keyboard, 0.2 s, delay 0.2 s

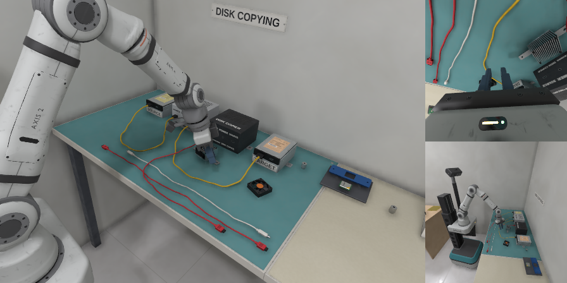R 34 544 753, 35 94 3, -6 -1 100, 21. Base. Camera 637, 4 54 84, 100 -7 0

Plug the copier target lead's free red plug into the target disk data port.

> d6 s55 e12
